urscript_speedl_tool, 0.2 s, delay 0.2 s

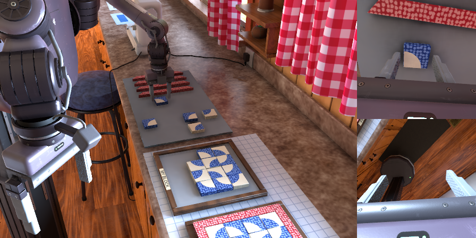R -192 401 418, 0 100 0, -44 0 -90, 110. L -89 724 1342, 0 100 0, 95 0 31, 60. Base. Camera 762, -1 53 85, 100 2 0

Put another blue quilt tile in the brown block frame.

speedl(in_tool([0.000, 0.000, 0.000, 0.00, 0.00, 0.00]), a=5) # right
rq_move(0) # right
speedl(in_tool([0.002, 0.000, 0.003, 0.00, 0.00, 0.00]), a=5) # left
rq_move(117) # left
set_base([0.000, 0.000, 0.00])
